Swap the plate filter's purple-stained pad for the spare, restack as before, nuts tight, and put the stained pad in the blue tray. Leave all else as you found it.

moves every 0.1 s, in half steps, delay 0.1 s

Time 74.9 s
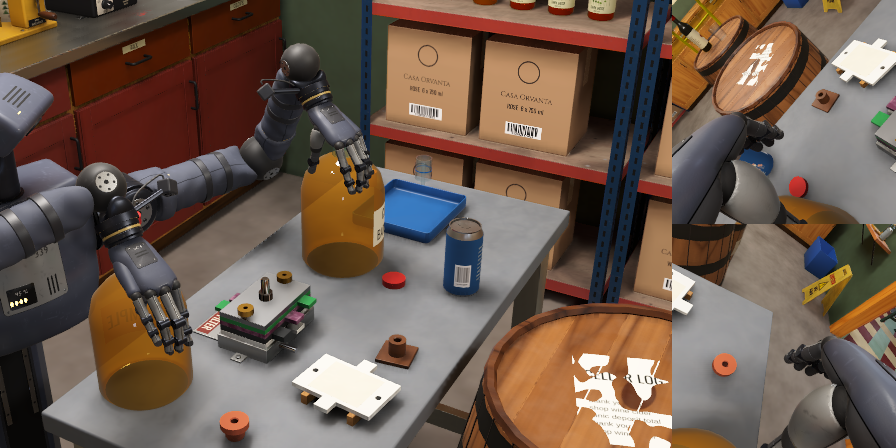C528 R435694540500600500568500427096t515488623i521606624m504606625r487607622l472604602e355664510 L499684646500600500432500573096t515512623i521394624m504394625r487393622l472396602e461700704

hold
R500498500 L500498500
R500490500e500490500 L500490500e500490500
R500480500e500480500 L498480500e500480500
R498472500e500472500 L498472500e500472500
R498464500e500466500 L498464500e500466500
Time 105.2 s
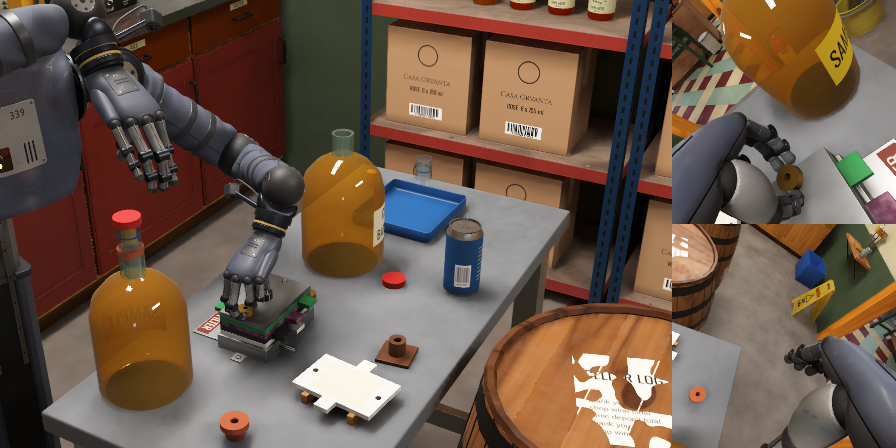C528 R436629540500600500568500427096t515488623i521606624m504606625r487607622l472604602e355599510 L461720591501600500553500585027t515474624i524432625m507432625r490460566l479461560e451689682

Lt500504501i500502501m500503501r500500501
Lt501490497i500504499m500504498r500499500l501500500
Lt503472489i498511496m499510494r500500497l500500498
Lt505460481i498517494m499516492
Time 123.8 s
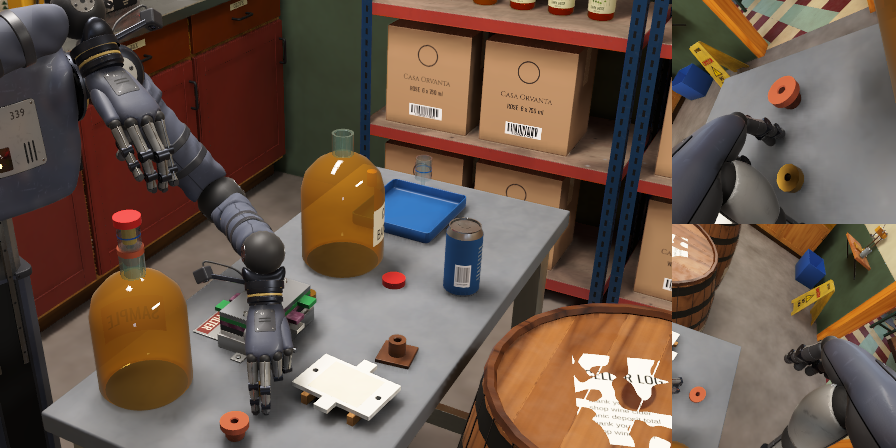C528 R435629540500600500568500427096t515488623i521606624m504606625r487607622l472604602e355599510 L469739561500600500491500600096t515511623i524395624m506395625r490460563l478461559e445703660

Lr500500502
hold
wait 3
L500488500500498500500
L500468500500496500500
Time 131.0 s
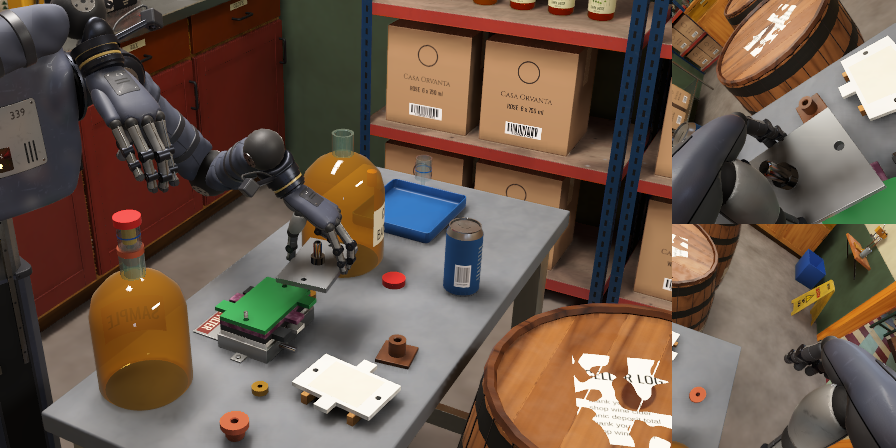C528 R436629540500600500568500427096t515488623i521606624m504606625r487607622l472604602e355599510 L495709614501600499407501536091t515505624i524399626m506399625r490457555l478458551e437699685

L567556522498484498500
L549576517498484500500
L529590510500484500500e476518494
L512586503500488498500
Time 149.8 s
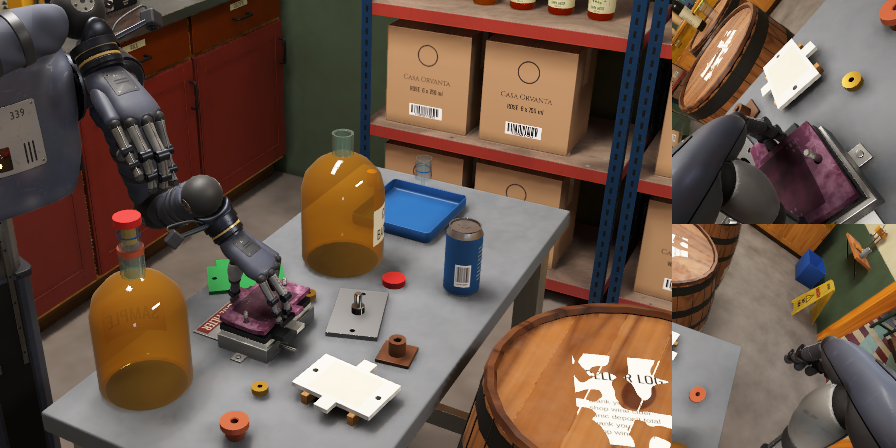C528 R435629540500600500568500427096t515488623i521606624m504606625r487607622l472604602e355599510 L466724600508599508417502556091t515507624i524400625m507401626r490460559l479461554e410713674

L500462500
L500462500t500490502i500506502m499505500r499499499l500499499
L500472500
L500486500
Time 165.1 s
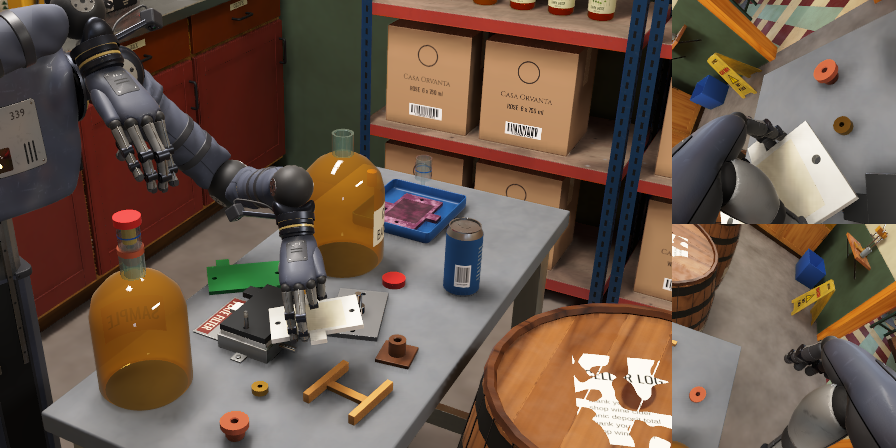C528 R435629540500600500568500427096t515488623i521606624m504606625r487607622l472604602e355599510 L485717578512599498496502600094t514508624i524399626m506400625r490458558l479459552e448698669

L464486536500460502500e459520523
L466486536500462500500e461518520
L466486536502462500500
L468488536502462500500
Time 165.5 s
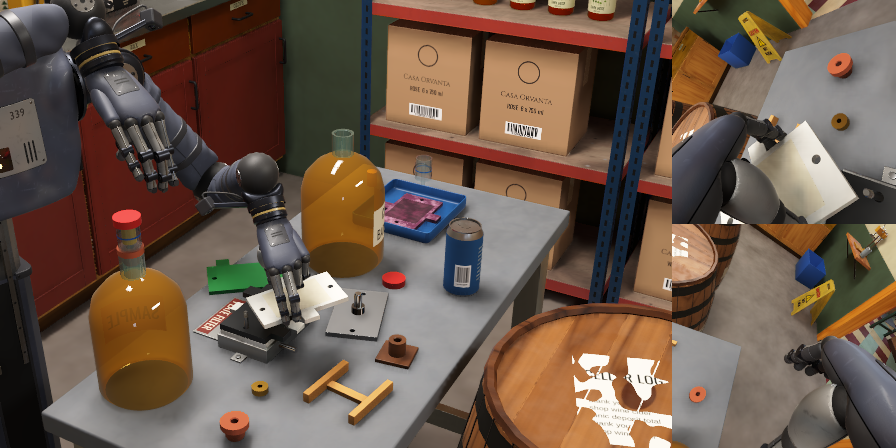C528 R435629540500600500568500427096t515488623i521606624m504606625r487607622l472604602e355599510 L478714587511599501468503595094t514508624i524399626m506400625r490458558l479459552e440702675

L470492532500462500500
L472496532500460500500t501493502r500499499
L474500530500460502500
L474504526502462502500
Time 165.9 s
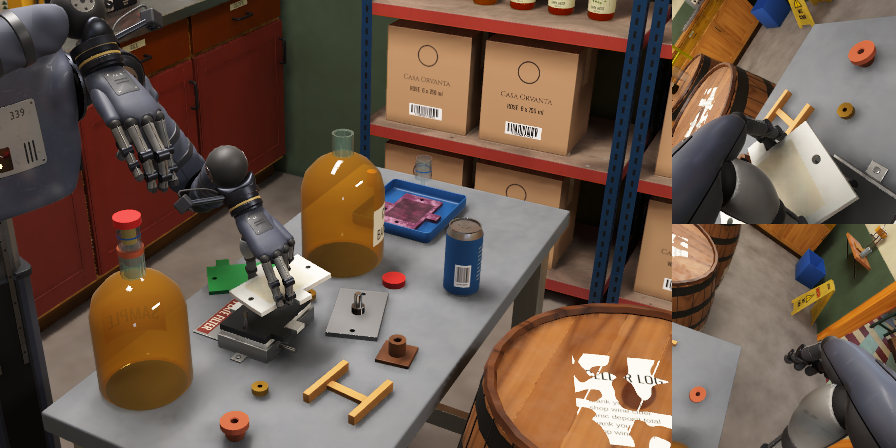C528 R435629540500600500568500427096t515488623i521606624m504606625r487607622l472604602e355599510 L470712595510599504438503579094t515508624i524399626m506400625r490458557l479459552e432705677

L477512521502462500500
L485520517502462500500
L491520511500472500500
L496512504500486500500
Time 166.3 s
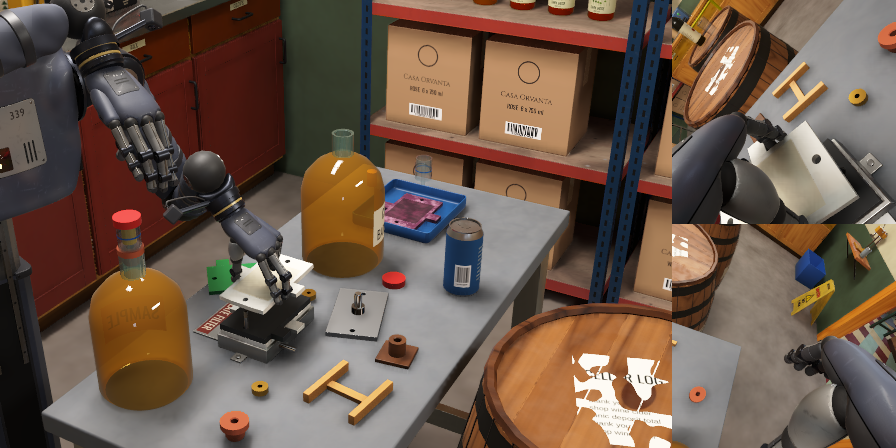C528 R435629540500600500568500427096t515488623i521606624m504606625r487607622l472604602e355599510 L466715599508599507419502559094t515508624i524399626m506400625r490458557l479459552e424709676

hold
hold
Lt499494502m500503501
L500504500496502504500
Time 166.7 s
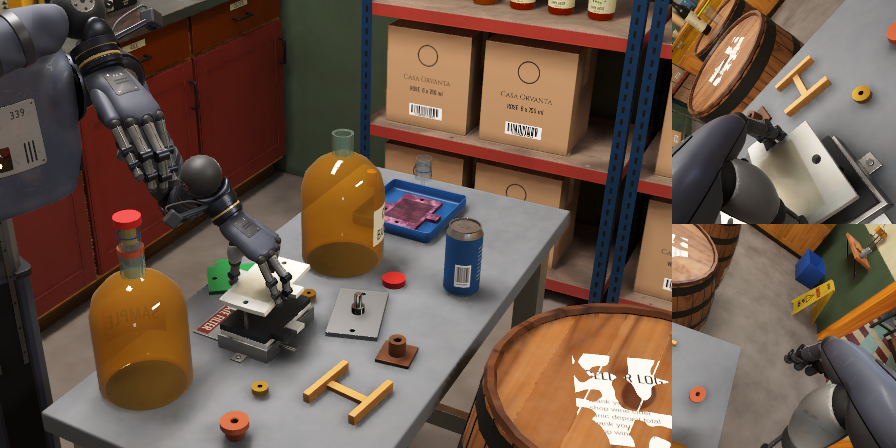C528 R436629540500600500568500427096t515488623i521606624m504606625r487607622l472604602e355599510 L466716600508599507417502556094t515508624i524399626m506400625r490458557l479459552e421710675

L502512500487502513500
L502518502485500515500
L500520502
L500520500
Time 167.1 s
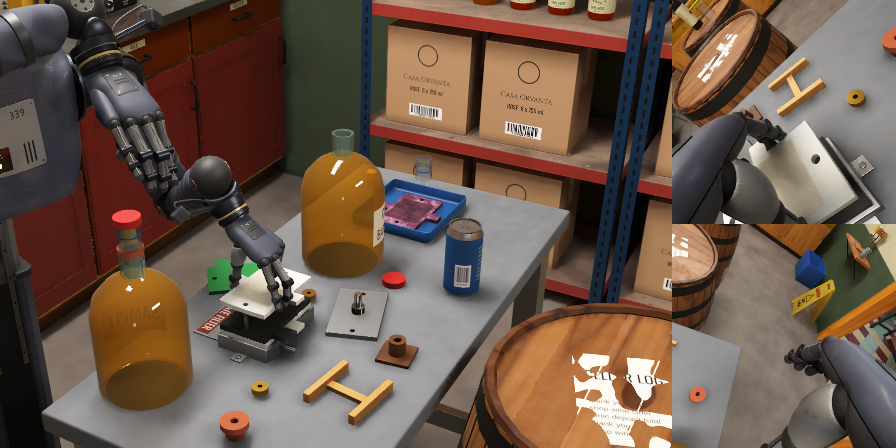C528 R435629540500600500568500427096t515488623i521606624m504606625r487607622l472604602e355599510 L466718599501600501417501556094t514508624i524399626m506400626r490458557l479459552e419710677

L500520500498500500500
L500514500
hold
L500502500
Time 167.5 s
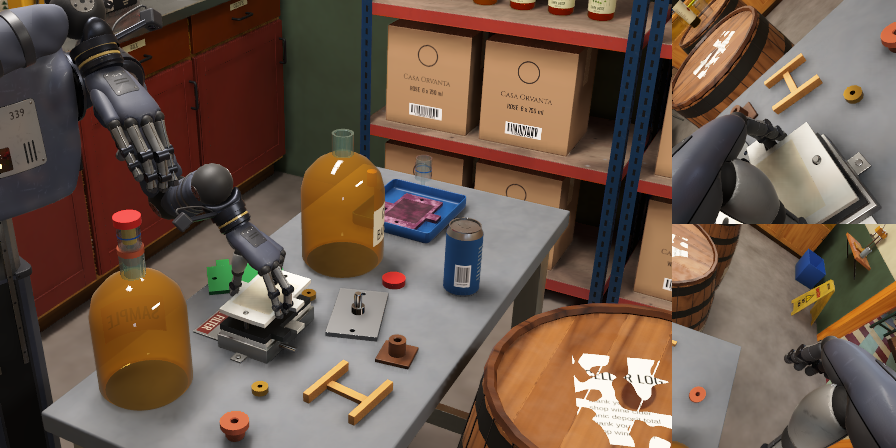C528 R435629540500600500568500427096t515488623i521606624m504606625r487607622l472604602e355599510 L466722599500600499417501556094t514509624i524399626m506400626r490458557l479459552e416710679

hold
hold
L500488500
L498476500
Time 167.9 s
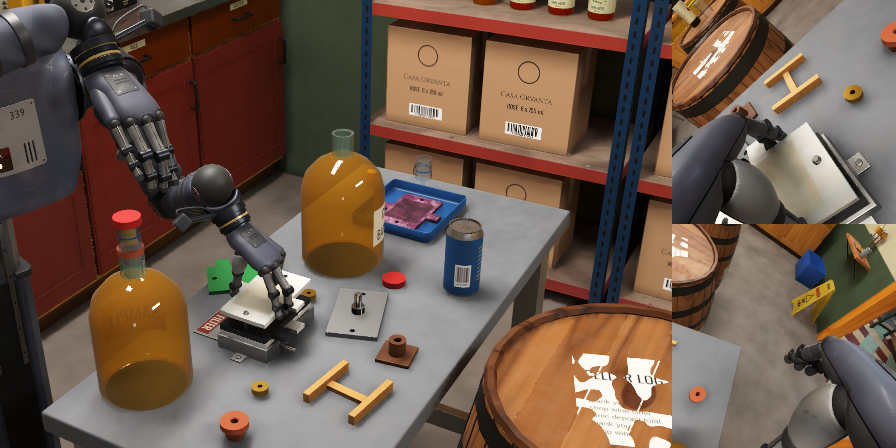C528 R435629540500600500568500427096t515488623i521606624m504606625r487607622l472604602e355599510 L466722600500600499417501556094t514509624i524399626m506400626r490458557l479459552e416710679

L500470500t501493502
L500474500
L500482500
hold
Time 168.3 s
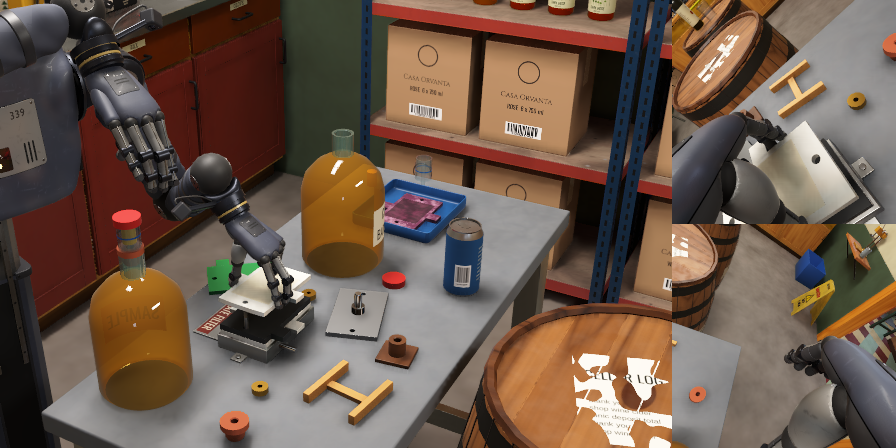C528 R435629540500600500568500427096t515488623i521606624m504606625r487607622l472604602e355599510 L466717599500600499417501556094t514509624i524399626m506400626r490458557l479459552e419710677

hold
hold
L500508500504500498500
L500514498504498496500
L498518498504498496500
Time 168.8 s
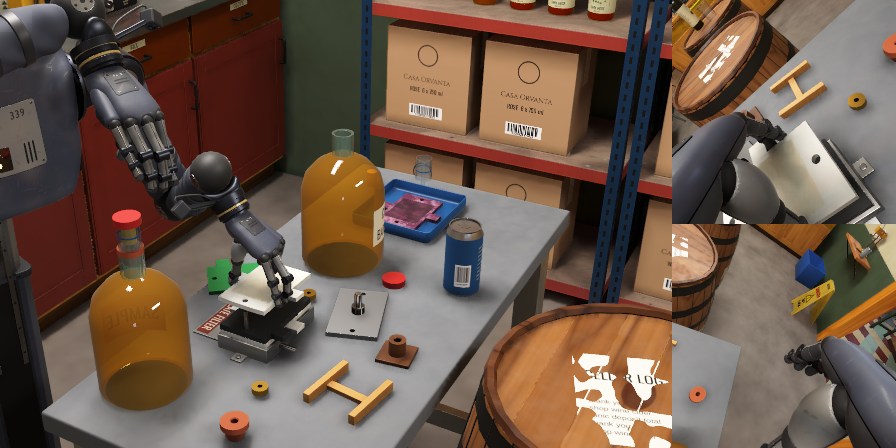C528 R435629540500600500568500427096t515488623i521606624m504606625r487607622l472604602e355599510 L466717600501600500417501556094t515509624i524399626m506400626r490458557l479459552e419710677

L498520500
L498520500
L500518500
hold
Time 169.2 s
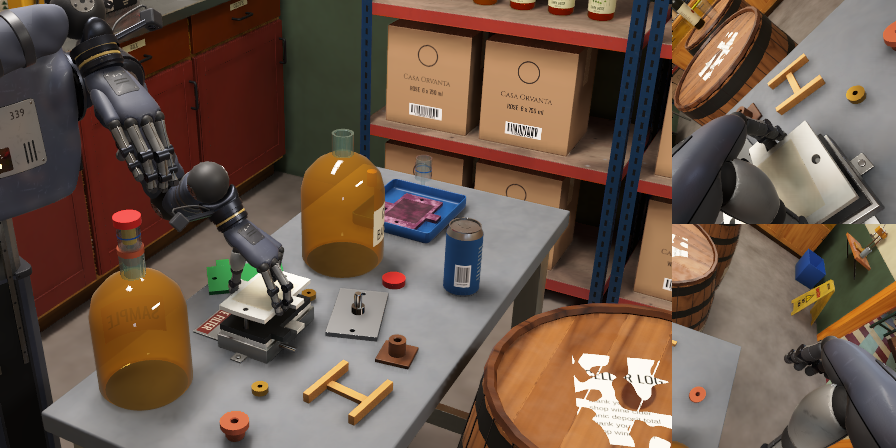C528 R435629540500600500568500427096t515488623i521606624m504606625r487607622l472604602e355599510 L466721599503600502417501556094t515508624i524399626m506400626r490458557l479459552e417710678

hold
L500500500
hold
L500502500
L498512500
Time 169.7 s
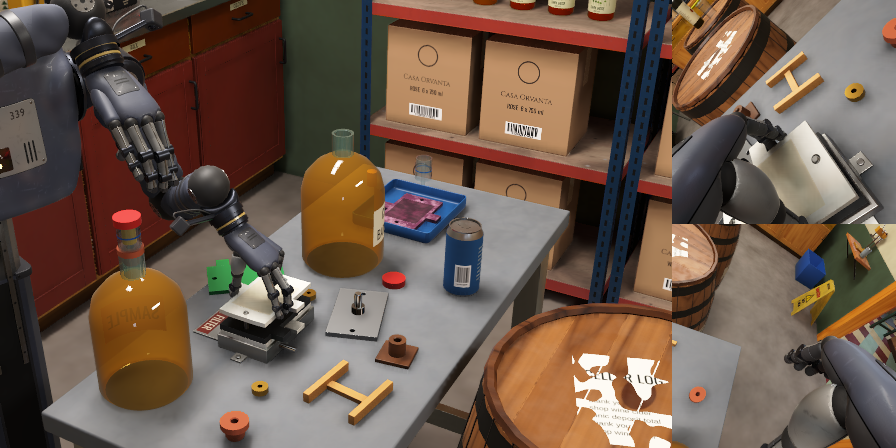C528 R435629540500600500568500427096t515488623i521606624m504606625r487607622l472604602e355599510 L466722599503600501417501556094t515508624i524399626m506400626r490458557l479459552e416710678

L498522502498500500500
L500526502
L500524500
L498516500
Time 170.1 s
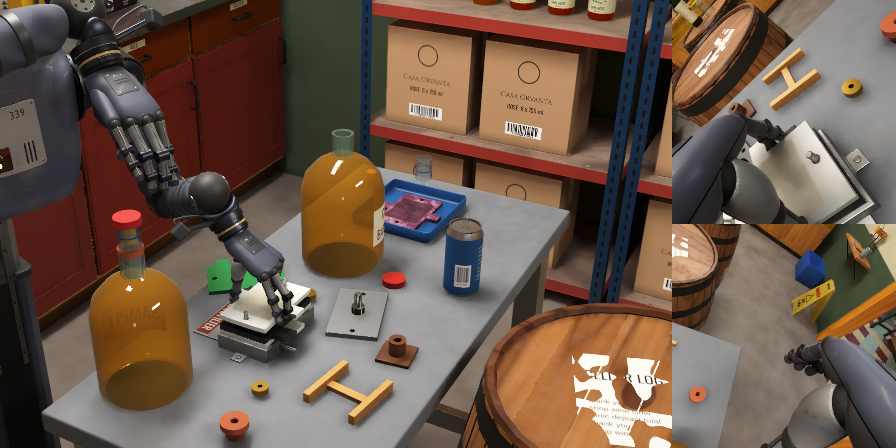C528 R435629540500600500568500427096t515488623i521606624m504606625r487607622l472604602e355599510 L466726600503600501417502555094t515508624i524399626m506400626r490458557l479459552e414710680

L500506500
hold
hold
Lt500495501i500503500m500502500
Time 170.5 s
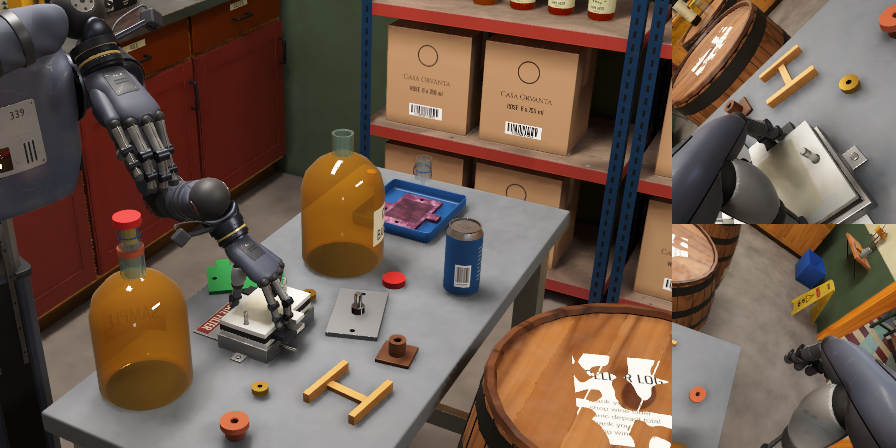C528 R435629540500600500568500427096t515488623i521606624m504606625r487607622l472604602e355599510 L466728599502600501417502555094t515509624i524399626m506400626r490458557l479459552e413710681

Lt500498500i500501500m500501500
Lt500501500i500499500m500499500
Lt500502499i500498500m500498500
Lt500503499i500497499m500497500
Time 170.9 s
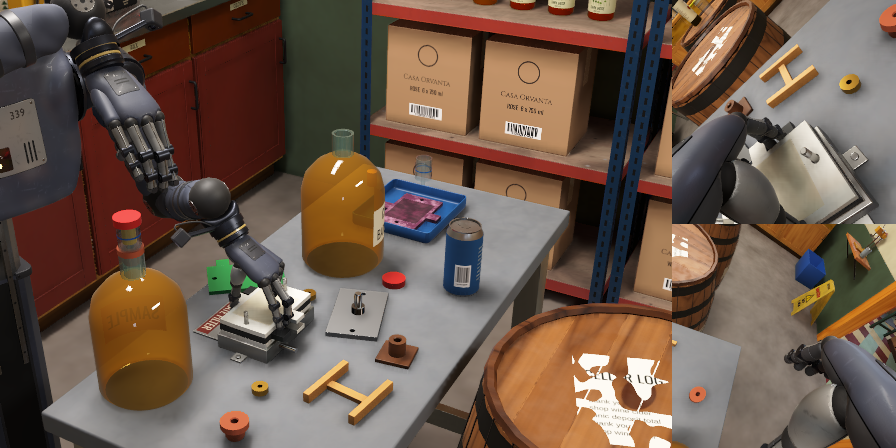C528 R435629540500600500568500427096t515488623i521606624m504606625r487607622l472604602e355599510 L466728600503600501417502555096t515510624i524398625m506400626r490458557l479459552e413710681

Lm500497500
Lt500501500m500497500r500500502l500500502
Li500499500l500501502
Li500499500m500498499r500502506l500502505
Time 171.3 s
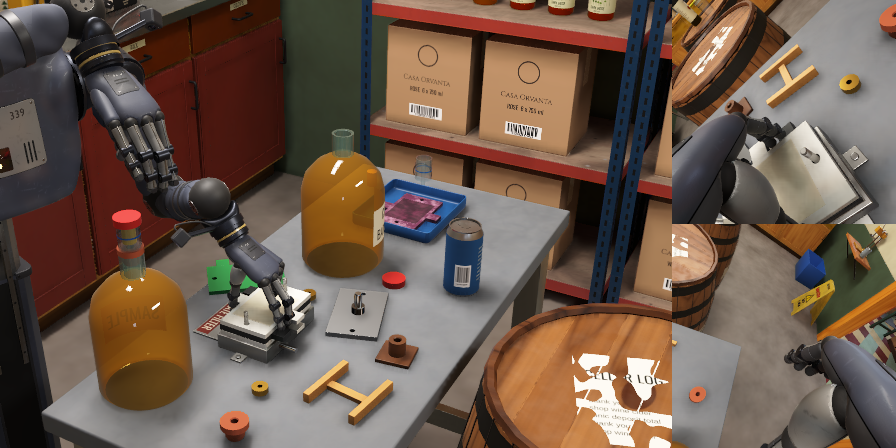C528 R435629540500600500568500427096t515488623i521606624m504606625r487607622l472604602e355599510 L466728600503600501417502555096t514512623i524396624m506396626r490458558l478459553e413710681

hold
L500496500r500500503l501501504
L500480500500502500500r500500502
L500460504500506500500r500500502
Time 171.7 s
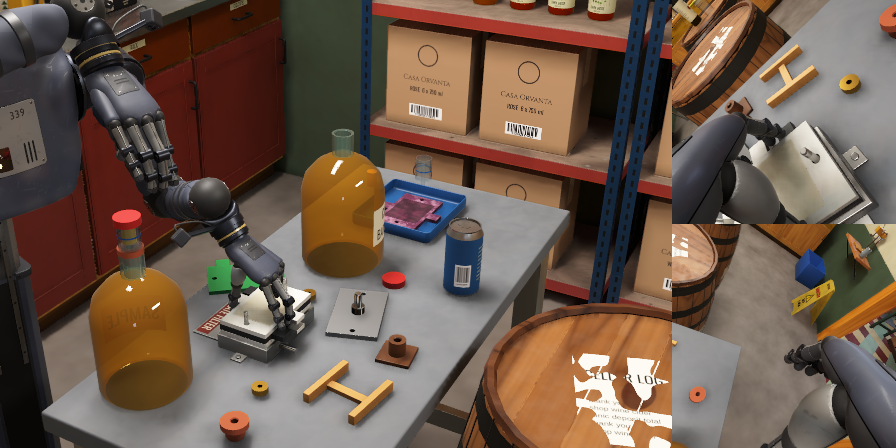C528 R435629540500600500568500427096t515488623i521606624m504606625r487607622l472604602e355599510 L466728600503600501417502555096t514512623i524395624m506395625r490459563l478461558e413710681

L505452524500516500500l500500501
L511454549500528500500r500500501
L519468575500534502500
L520484591500534502500
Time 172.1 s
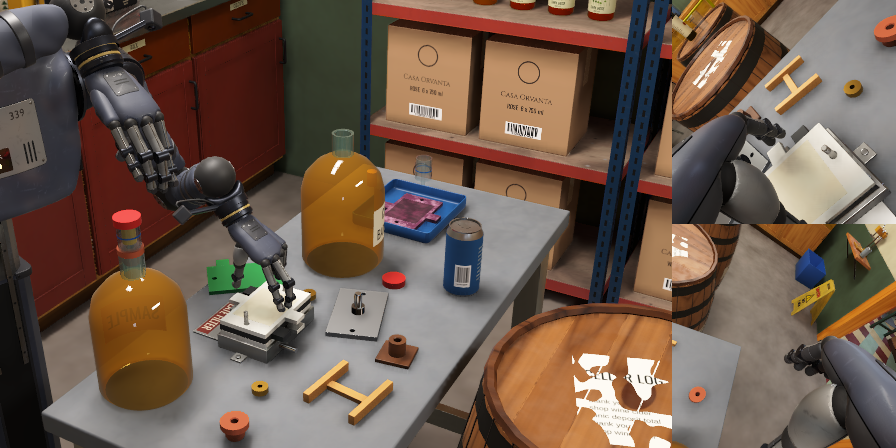C528 R435629539500600500568500427096t515488623i521606624m504606625r487607622l472604602e355599510 L467719604503600500424502565096t515512623i524395624m506394625r490459565l479461559e418706686

L514494599500534500500e462436599
L502498602500532500500e443438590
L486500599498530500500e431438578
L472500596498530500500e422442565
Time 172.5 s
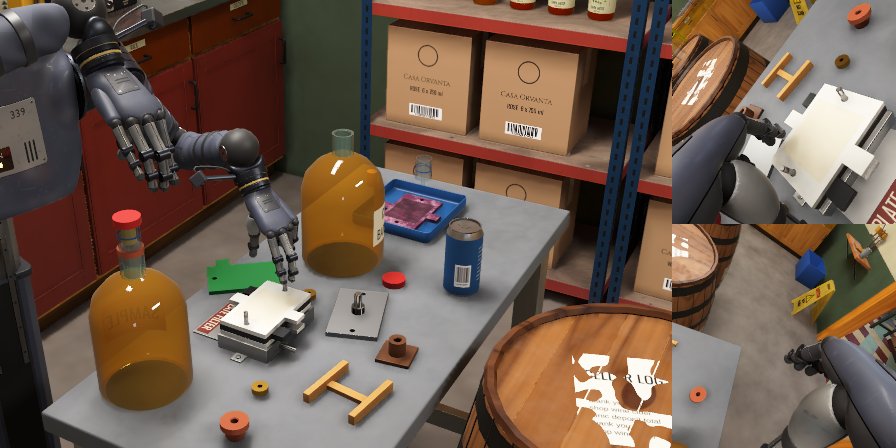C528 R436629540500600500568500427096t515488623i521606624m504606625r487607622l472604602e355599510 L470717622503600500440502580096t515512623i524395624m506394625r490459565l478461560e412693707

L458506591500530502500e411452546
L449516583502528502500e403476518
L452540569502530500500e409504490
L461564553500532500500e431516478
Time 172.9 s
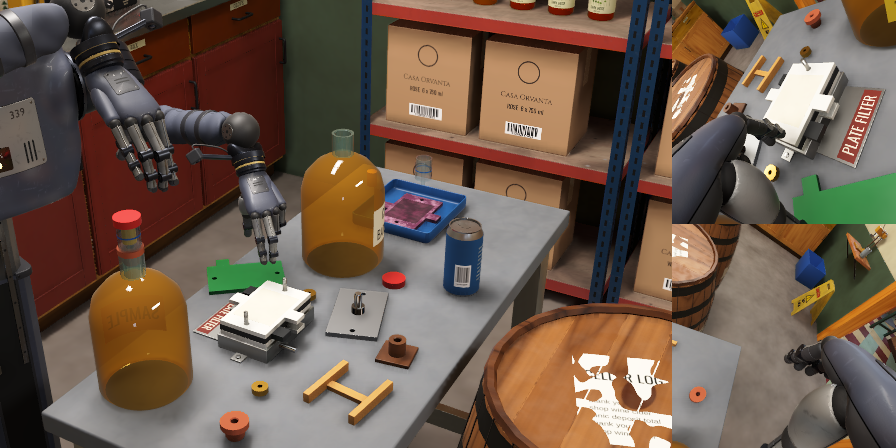C528 R435629540500600500568500427096t515488623i521606624m504606625r487607622l472604602e355599510 L462718644502600499461502592096t515512623i524395624m506394625r490459565l478461560e393683717

L476576532500530502500e467514484
L489572515500524502500
L498546504502514500500
L500516502
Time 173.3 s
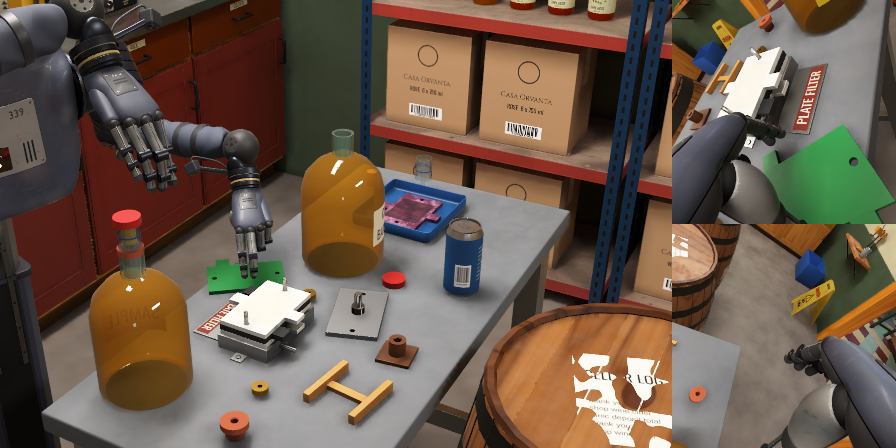C528 R435629540500600500568500427096t515488623i521606624m504606625r487607622l472604602e355599510 L456731652501600498479502598096t515512623i524395624m506394625r490459565l478461560e384686713

hold
L498498500500500500500
hold
L500502500
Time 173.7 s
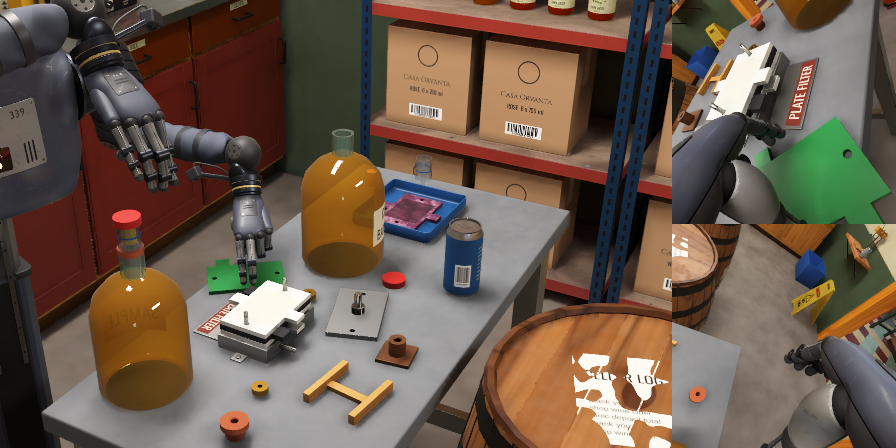C528 R435629540500600500568500427096t515488623i521606624m504606625r487607622l472604602e355599510 L456735652501600499483501599096t515512623i524395624m506394625r490459565l478461560e384686713

L500514500
L498526500
L498530500
L500524500
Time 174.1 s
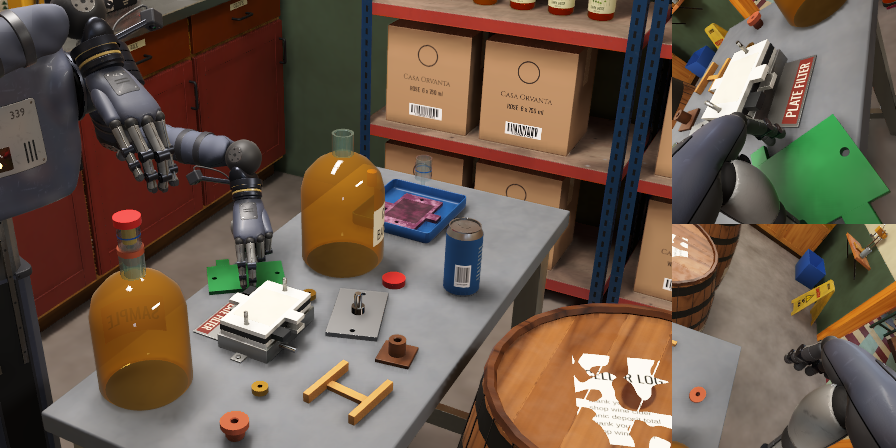C528 R436629540500600500568500427096t515488623i521606624m504606625r487607622l472604602e355599510 L456737652501600499483501599096t515512623i524395624m506394625r490459565l478461560e384687712

L500514500
hold
Lt501500500
hold
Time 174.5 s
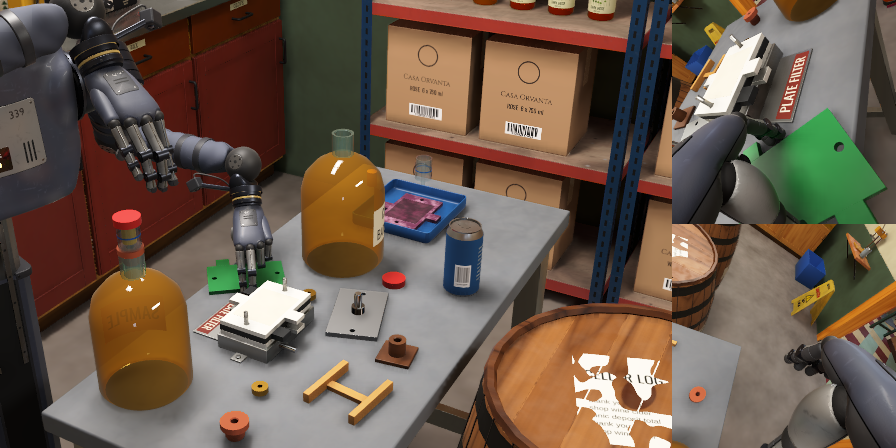C528 R435629540500600500568500427096t515488623i521606624m504606625r487607622l472604602e355599510 L455741653502600498483502599096t515512623i524395624m506394625r490459565l478461560e384688712

Lt501496501i500507501m500505501
Lt500491501i500508501m500506500
Lt500491501i500507500
Lt500496501i499500500m500506501
Lm500507501
Lt500492502i500505501m500503501
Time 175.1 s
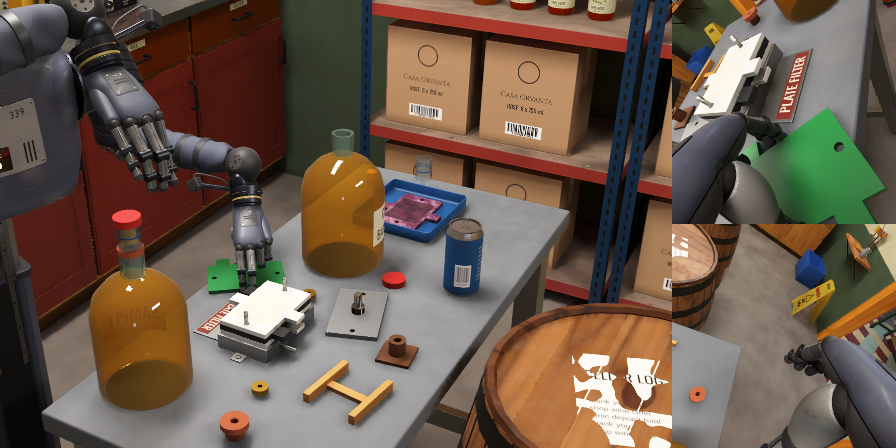C528 R435629540500600500568500427096t515488623i521606624m504606625r487607622l472604602e355599510 L455741652502600498483502599095t515509623i524400625m506398624r490459565l478461560e383688712

Lt500487502i500508501m500505501r500500499l500499499
Lt501483502i500510501m500506501r500500497l501500497
L500500500m500507501l501499497
L500490500r500500497
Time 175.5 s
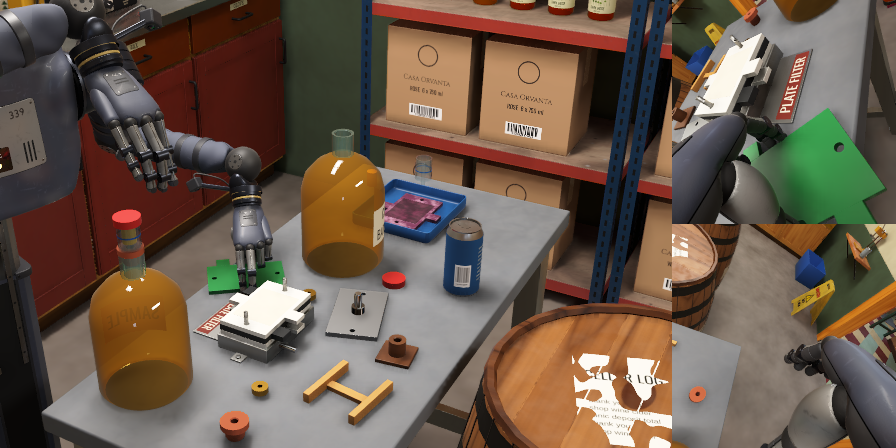C528 R435629540500600500568500427096t515488623i521606624m504606625r487607622l472604602e355599510 L455740652502600498483502599093t515507624i524401625m506399625r490459564l479461558e383688712

L500478500r500500497l501499498
L500464500500496500500
L500452500500492500500t500485502r500500497l500500498
L500432498500486500500
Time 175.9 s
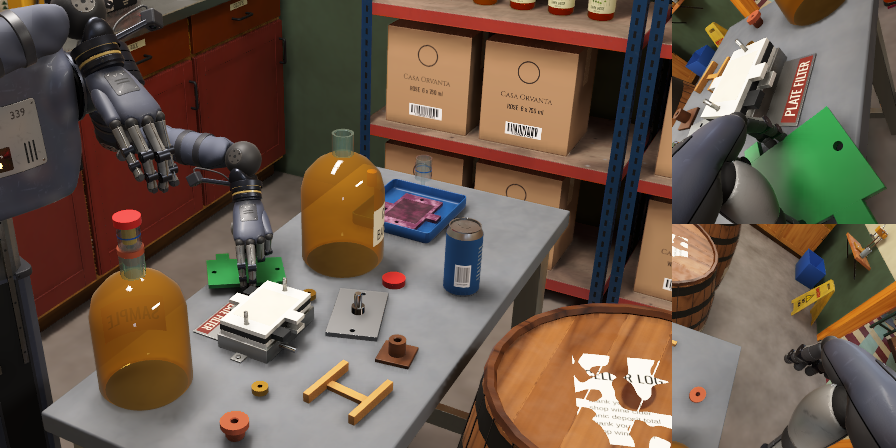C528 R436629540500600500568500427096t515488623i521606624m504606625r487607622l472604602e355599510 L456737653501600499483502598092t515507624i524401625m506400625r490459561l479460556e384686713

L504416496500482500500r500499497l500500498
L511412487500476500500
L521416479500474500500r500499498l500499498
L534432462500472500500e558518496
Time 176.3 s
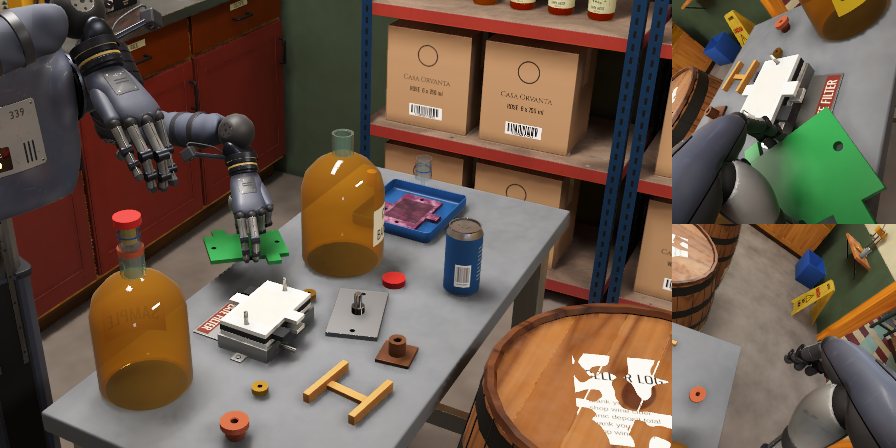C528 R435629540500600500568500427096t515488623i521606624m504606625r487607622l472604602e355599510 L457720651502600499469502595092t515507624i524401625m506400625r490459558l479460553e384684715

L547450447500472500500e583526489
L554472435500474500500m500505500r499499499l500499499e595528480
L554490427500474500500
L541498419500472500500
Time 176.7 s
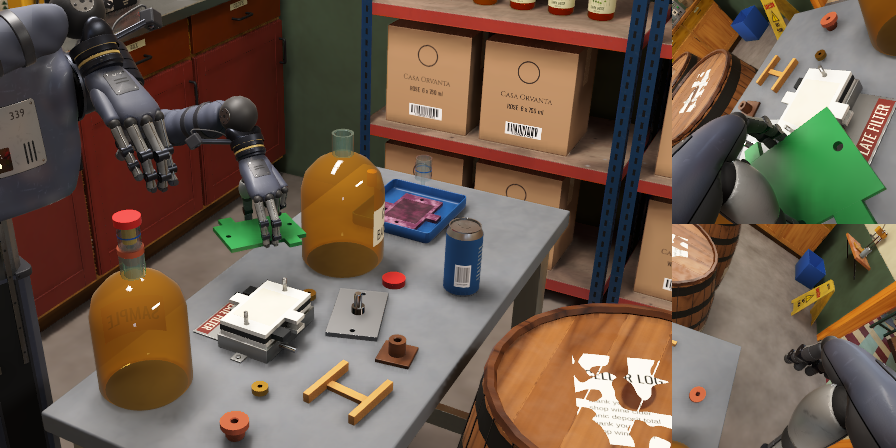C528 R435629540500600500568500427096t515488623i521606624m504606625r487607622l472604602e355599510 L466709641502600499451502587092t515507624i524401625m506400625r490458556l478459551e400688713

L525498412500470500500
L506498409500468500500
L494500408498466500500e562542428
L487508415498464500500e543548417
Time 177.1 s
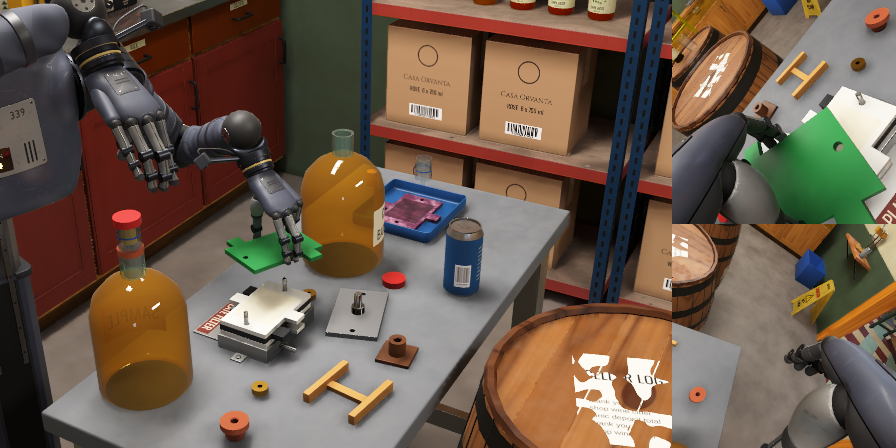C528 R436629540500600500568500427096t515488623i521606624m504606625r487607622l472604602e355599510 L472709623501600500433501574092t514507624i524401625m506400625r490457556l478458551e419694704

L485518425500464498500
L489532445500468498500
L492538466500474500500
L495526486500486500500
